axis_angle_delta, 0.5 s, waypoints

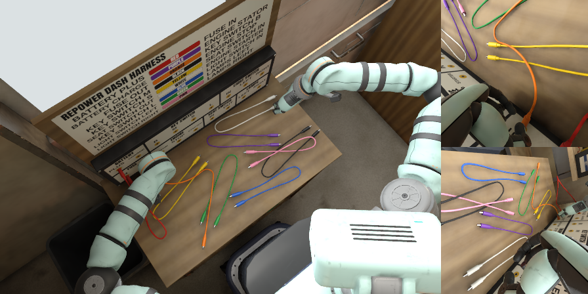R 492 -259 127, 41 -29 -86, -2 95 -32, 11, tips 14 23 90, 15 56 91, 5 37 62. L 575 178 67, 45 53 -72, -5 82 57, 9, tips 16 -25 90, 15 -55 92, 5 -37 55. Base. Camera 241 160 1075, 25 -18 -95, -60 -80 0

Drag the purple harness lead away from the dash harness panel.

right position: 3.4 11.3 -3.9; rotation: 0.52 0.20 -0.83 20.6; gripper: 1.0; thumb: 0.0 0.0 0.0; index: 0.0 0.0 0.0; middle: 0.0 0.0 0.1
left position: -4.1 4.7 11.0; rotation: -0.29 0.02 -0.96 5.6; gripper: 1.0; thumb: -0.1 0.2 0.0; index: 0.0 0.0 0.0; middle: 0.0 0.1 0.6
base: 0.0 0.0 0.0
